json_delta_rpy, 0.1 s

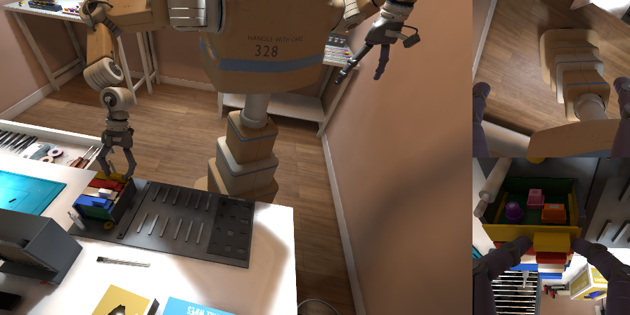R 156 -563 112, 40 -25 -88, 53 85 0, 41, tips 0 -29 146, 0 29 147. L 281 144 438, 0 0 -100, 0 -100 0, 126, tips 0 75 146, 0 -74 147. Base. Camera 682 -431 689, -61 33 -72, 38 92 11

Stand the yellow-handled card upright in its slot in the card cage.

{"right": {"position": {"x": -2.3, "y": 1.7, "z": 7.6}, "grip": 0.37}}
